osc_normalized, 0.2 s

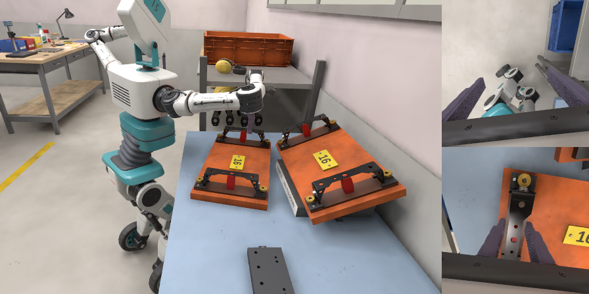R 420 -332 959, 0 0 -100, -80 -60 0, 41. L 270 330 1110, 0 0 -100, 87 -50 0, 128. Base. Camera -512 -1105 1497, 61 64 -47, 74 -67 4

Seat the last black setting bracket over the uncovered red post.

[-0.004, 0.006, 0.143, 0.000, 0.000, 0.000, -0.26, 0.000, 0.000, 0.000, 0.000, 0.000, 0.000, -1.00, 0.000, 0.000, 0.000]
